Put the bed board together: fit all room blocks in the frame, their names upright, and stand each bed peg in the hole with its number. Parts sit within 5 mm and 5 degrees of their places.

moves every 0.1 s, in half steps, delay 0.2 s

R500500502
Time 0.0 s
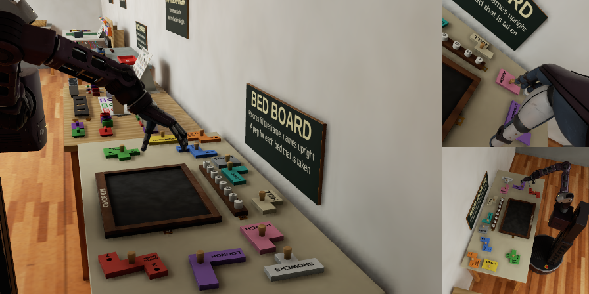C518 R467595541500600500599500515081t513490603i518589604m503590605r489590602l476588586e392524504

hold
Ri501500500r500491501l500498501
Rm501500500r500464495l502480506
Ri502500500m502500500r502447473l505455497
Rr502458456l506449473
Rr502481463l503469461
Rl501490471
Rl500500487
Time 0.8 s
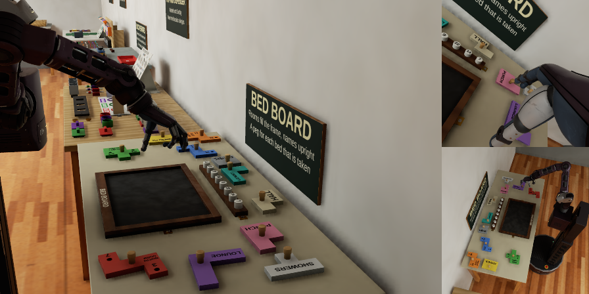C518 R467595541500600500599500515081t513490603i520589604m505590605r491534568l482535573e392524504

Rr500500496l501500495
R500496498
R504490482499502496500r500500498
R512482456500508492500
R517476424499512487500
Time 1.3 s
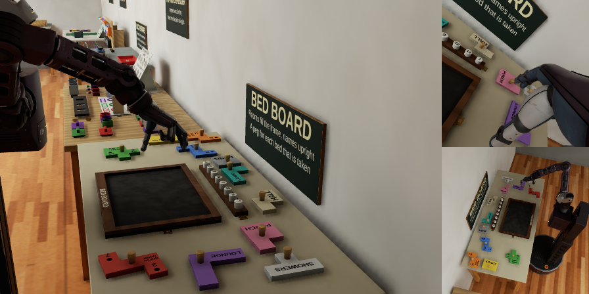C518 R467595540500600500599500515081t513489603i520589604m505590605r491533556l482532550e391525503

R519472394499514485500e459546446
R516478370499516485500e453568434
R511494357501518488500e453584434
R506516354500516490500e460598440
R503544365501514494500e471612446
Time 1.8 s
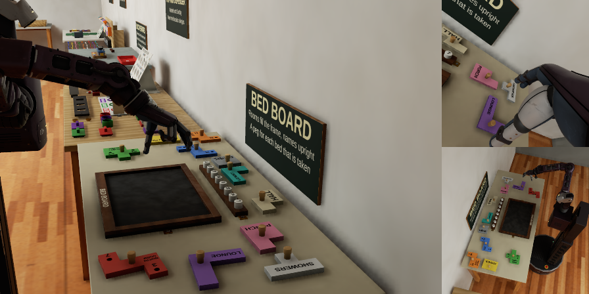C518 R472589514512599500599488503081t513489603i520589604m505590605r491533556l482532550e380538490

R504572388504508501500e493626457
R513594421503498507500e518630473
R526608459502490509500e538622488
R537608498502482511500e554612504
R547600529499476512500e569596519
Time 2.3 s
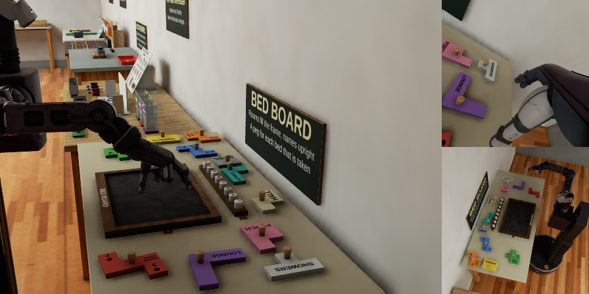C518 R474606484512599503599488497081t513489603i520589604m505590605r491533556l482532550e380570480

R552582550497472512500e577578531
R554562563494470509500e574558537
R547544564492472507500e564540537
R539526556493476505500e554522532
R527514543495482503500
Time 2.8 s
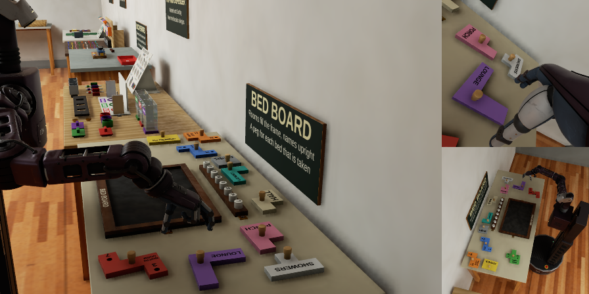C518 R487628494502600503598498521081t513489603i520589604m505590605r491533556l482532550e399589488

R515506526498488502500
R504500511498496500500
R499498504
hold
hold
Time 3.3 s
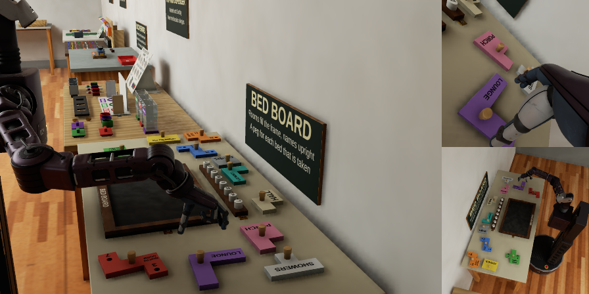C518 R492631502500600500595500532081t513489603i520589604m505590605r491533556l482532550e405591492

hold
hold
R497498503
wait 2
R498498502
hold
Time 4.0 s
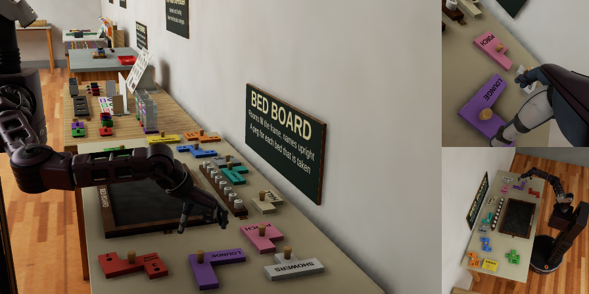C518 R492631502500600500595500532081t513489603i520589604m505590605r491533556l482532550e405591492

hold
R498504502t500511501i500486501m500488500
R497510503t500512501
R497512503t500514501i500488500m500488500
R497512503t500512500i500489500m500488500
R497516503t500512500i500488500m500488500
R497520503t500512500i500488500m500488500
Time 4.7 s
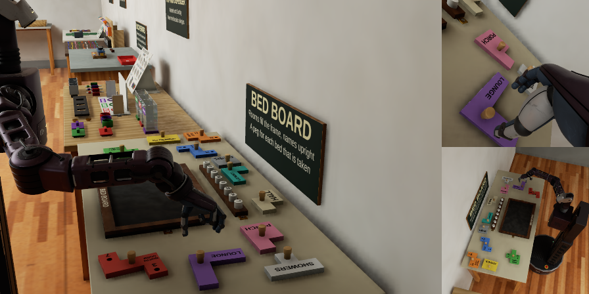C518 R492634502500600500595500532056t513505605i520572605m505574605r491533556l482532550e404591492

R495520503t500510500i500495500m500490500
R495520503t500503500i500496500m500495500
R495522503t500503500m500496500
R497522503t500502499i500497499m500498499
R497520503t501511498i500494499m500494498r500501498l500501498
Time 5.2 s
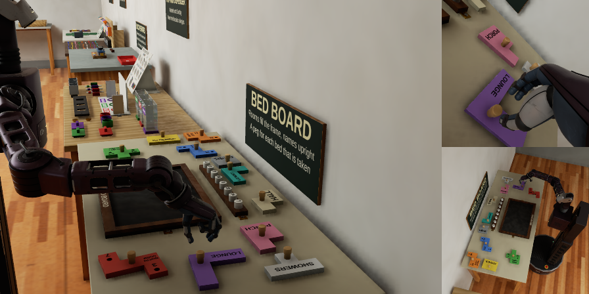C518 R491640503500600500595500532031t513517605i520560606m505561605r491533556l482532550e403593492

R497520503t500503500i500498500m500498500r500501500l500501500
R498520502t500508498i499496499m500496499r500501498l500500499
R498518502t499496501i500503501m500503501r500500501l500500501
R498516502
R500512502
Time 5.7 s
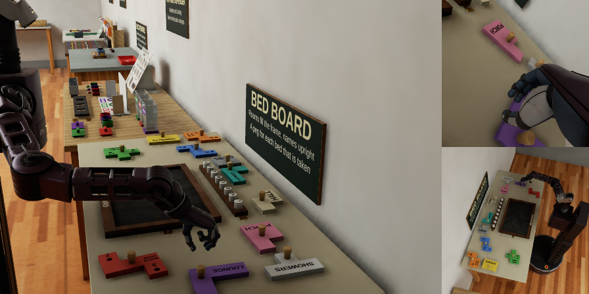C518 R491645503500600500595500532019t513525603i519556605m505556604r492534555l482533549e403595492

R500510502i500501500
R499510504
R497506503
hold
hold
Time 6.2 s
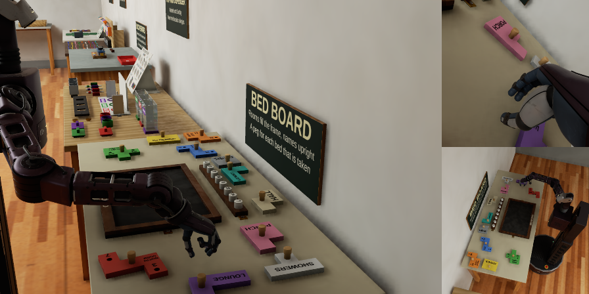C518 R491648503500600500595500532027t512520605i520559606m505559605r492534556l482533550e403597493

hold
R500480502t501491500i500508500m500508500
R500462500
R499450494t500493500i500507500
R500450482500504500500
R502462453500510500500m500501500
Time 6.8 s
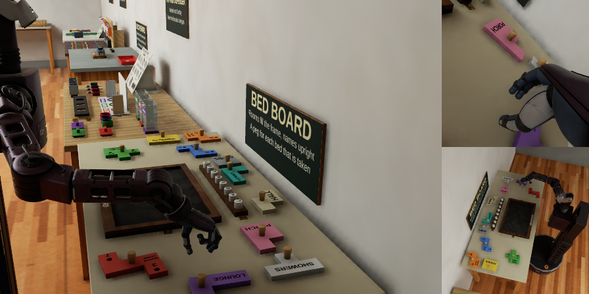C518 R491643503500600500595500532041t513512605i520566606m505566605r492534556l482533550e403594492

R506478426500516500500
R508494410500518500500
R508506410500518500500
R504516433498514500500
R502520464498508500500
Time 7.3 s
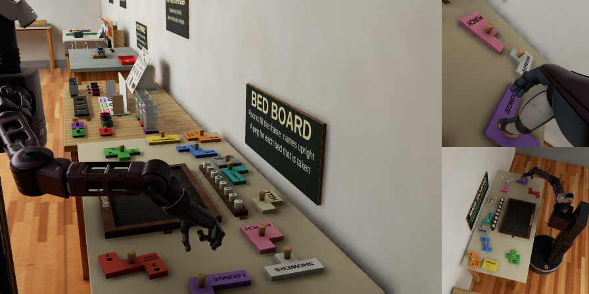C518 R492637485500600501598500521044t512511605i520568606m505568605r492534556l482533550e406592493

R501514486
hold
hold
hold
R495514503t500506500i500495500m500495500
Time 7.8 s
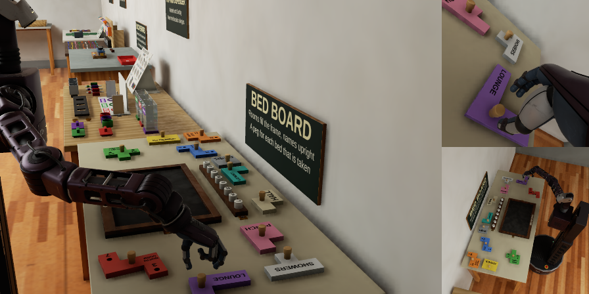C518 R493641478500600500599500516044t512511605i520568606m505568605r492534556l482533550e408593495

R493528503
R495536503i500495500m500495500
R497532503t500505500i500495500m500495500
R499520504t500506499i500496499m500497499r500500499
Rt500502500i500498500m500498500r500500499
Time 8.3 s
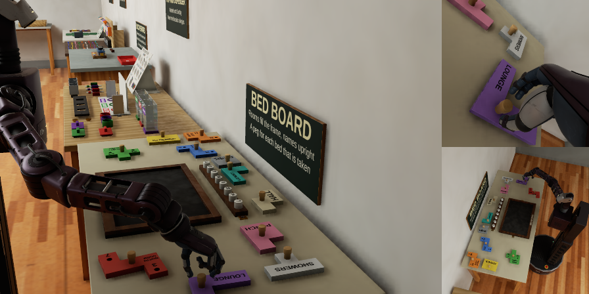C518 R493647478500600500599500516032t513517605i520562606m505561605r492534556l482533550e408596496

Rt501508498i500495499m500496499l500500499
Rt500499500i501500500m500500501r500500501l501500500
Rt501505500i498495500m498495500r500500501
Rt501511499i498492498m498491497
Rt501512499
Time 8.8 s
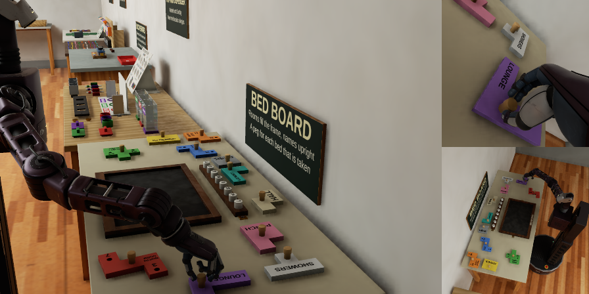C518 R493648478500600500599500516020t513524604i519556605m504556605r492534556l483533550e409597496

Rt501512498i499491497m500491496
Rt500514498i500491497m501492497
Rt500516496m501492496
Rt500519494
Rt499520494
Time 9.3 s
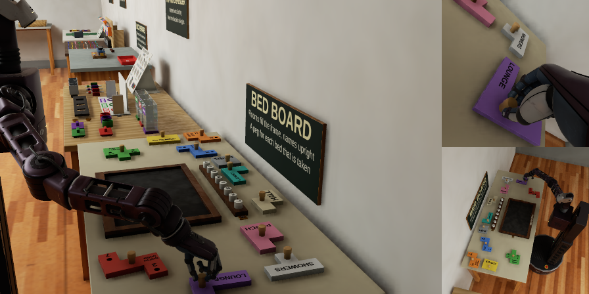C518 R493648478500600500599500516012t513527606i519553604m504551603r492534556l483533550e409597496

Rt500519494
hold
hold
R498480502
R498458502e492476488
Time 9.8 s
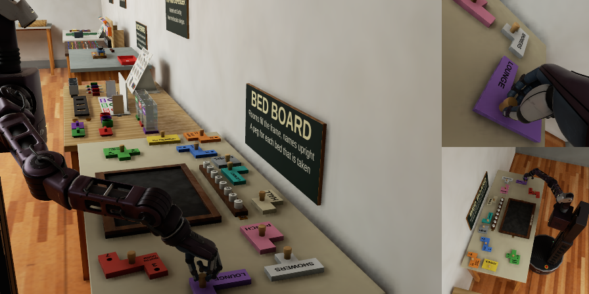C518 R493648478500600500599500516012t513528606i520553604m504552603r492534556l483533550e409597496

R497434503
R494424509
R483434529500492498500
R472454551500482498500
R456476580500470500500
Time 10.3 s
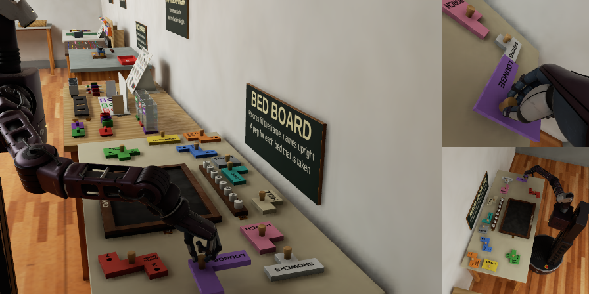C518 R491634481500600500598500518012t513528606i520553604m504552603r492534556l483533550e404590491

R444490604500462500500
R438498615502460500500
R437498619502458500500
R437500619502458500500
R439500618502458500500
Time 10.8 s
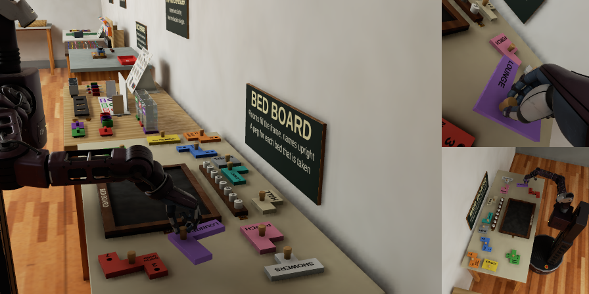C518 R477631506500600499588500548012t513528606i520553604m504552603r492534556l483533550e392585484

R439500618502458502500
R439498620502458502500
R439498620502458500500
R439500618502458500500
R439500618502458500500e528522514
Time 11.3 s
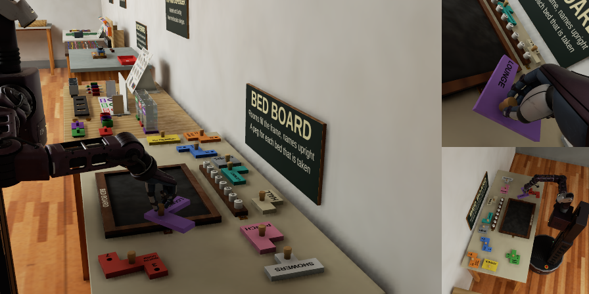C518 R461631536500600499564501577012t513528606i520553604m504552603r492534556l483533550e391585484

R439498620502458500500
R439498620502458500500
R439500620500458500500
R437500619500458500500
R439498618502458500500
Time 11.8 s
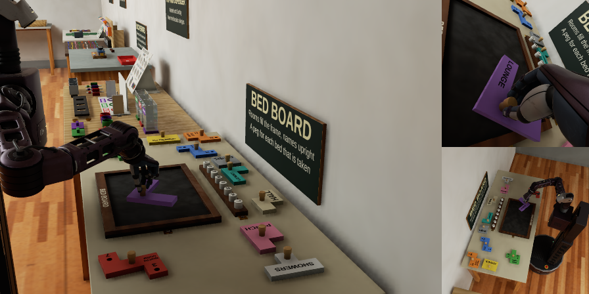C518 R445631567500600499531501595012t513528606i520553604m504552603r492534556l483533550e402594491

R440498616502458500500
R440498614502460500500e572524581
R441502608500462500500e571502577
R449506593500468500500e561496575
R465520566500478500500e535508555
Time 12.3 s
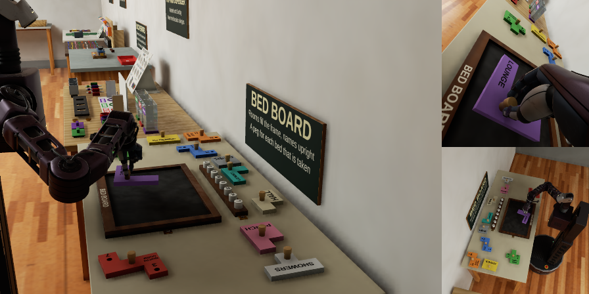C518 R429631597500600500494500600012t513528606i520553604m504552603r492534556l483533550e421603511

R482532537502488500500
R491540514502494500500
R495538503
R498524502
hold
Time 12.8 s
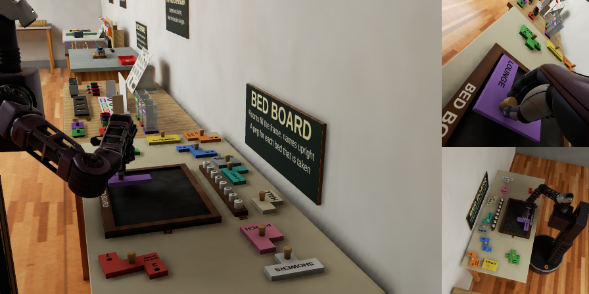C518 R424639606500600500482500598012t513528606i520553604m504552603r492534556l483533550e424607519

hold
hold
R500498500498502498500
R500498498
R501498496498502498500
R499498496497502497500
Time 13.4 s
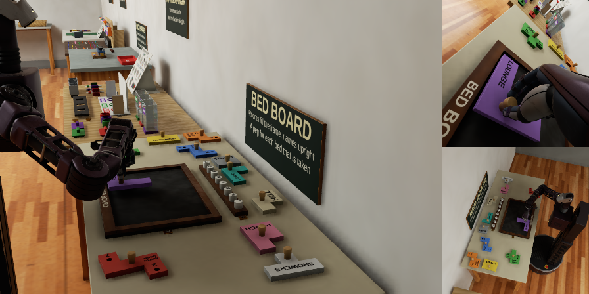C518 R424640606501600499483501599012t513528606i520553604m504552603r492534556l483533550e424607519

R498504500498502498500
R500510502
R500514502
R498514502
R494514501
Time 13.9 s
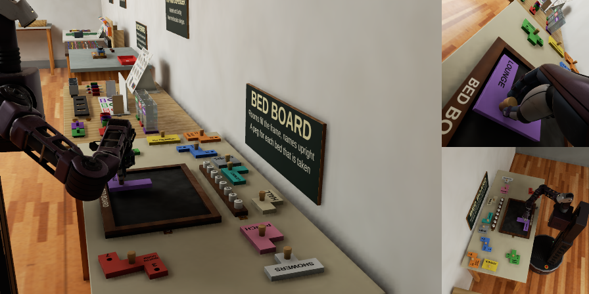C518 R425642605502600498484502599012t513528606i520553604m504552603r492534556l483533550e423608518

R492512498
R494508499
R498506502
hold
hold
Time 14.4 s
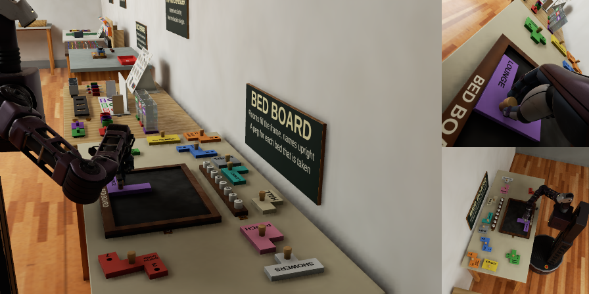C518 R424645605503600498484502599012t513528606i520553604m504552603r492534556l483533550e422609518

hold
Rt500509498i499496499m500495498
Rt501500500i500499500m500499500
Rt500498500i500502500m500502500
Rt500496500i500504500m500505500
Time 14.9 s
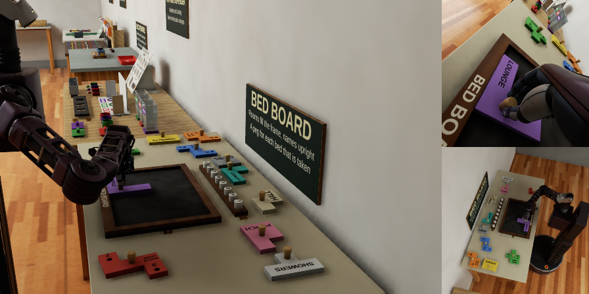C518 R424645605502600498484502599013t513527606i519554605m503552604r492534556l483533550e422610518

Rt500486498i500511500m500512500
Rt500482498i500516500m501516501
Rt500488499i500510501m501510502
Ri500503500m501504501
Rm501500500
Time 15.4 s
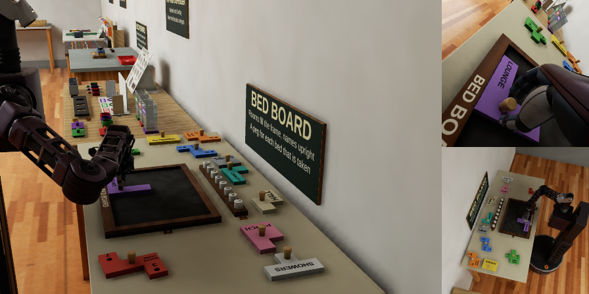C518 R424645605502600499484502599045t513511604i520569605m504568605r492534556l483533550e422610518

Rt500501500
R498490502m501500500
R498474502500500502500
R506464501502506502500
R516464500503516503500
R528472496502528502500
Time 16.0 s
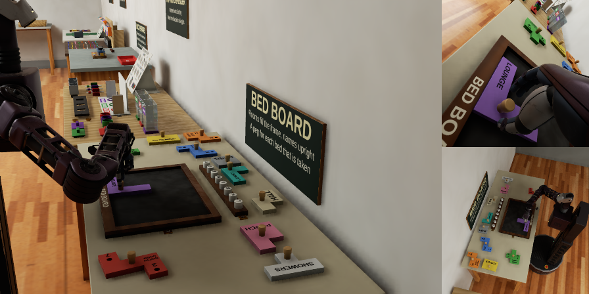C518 R424642605502600499485502599044t513511605i520568605m505568605r492534556l483533550e423608518

R538480494502540502500
R546490494500546500500
R550496495500550500500
R550498495500552500500
R551500493500554500500e502500500
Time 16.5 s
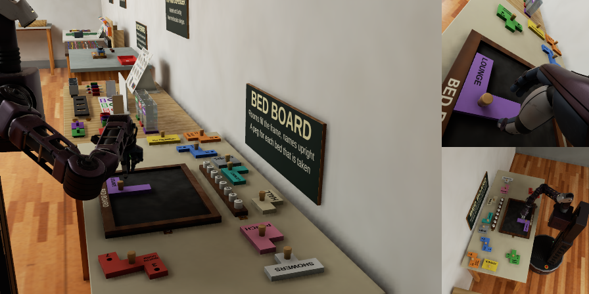C518 R433636603500600500517500599044t513511605i520568605m506568605r492534556l483533550e422606516

R550500495500552498500e510484502
R552500495500552498500e515474505
R553498493500552500500e517470506
R551500493500552500500e520470513
R550498495500552500500e523468517
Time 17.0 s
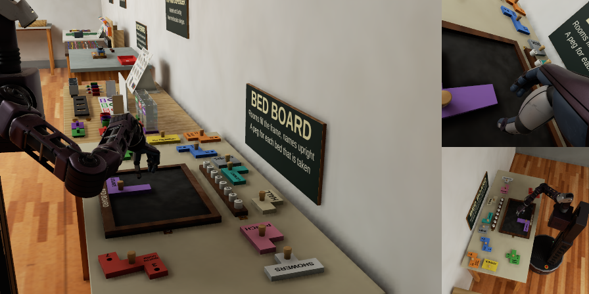C518 R447636601500600500561500579044t513511605i520568605m506568605r492534556l483533550e425602517

R550498495500552500500e524468522
R550498495498552500500e525466524
R550500495498552500500e525466526
R550500495500554498500e526462532
R550498495500552498500e525458534
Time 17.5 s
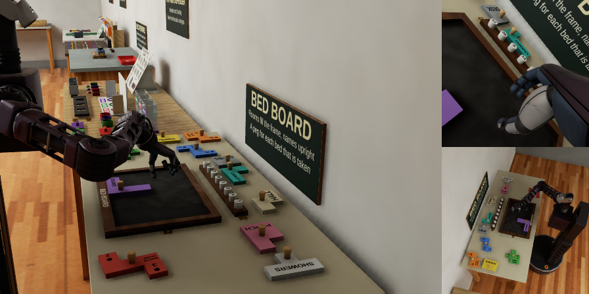C518 R461636599499600500591501542044t513511605i520568605m506568605r492534556l483533550e432593522

R550498495500552500500e526446539
R550500495500552500500e527436547
R551498493498552500500e523440552
R551498493498554500500e520446558
R548498494500552500500
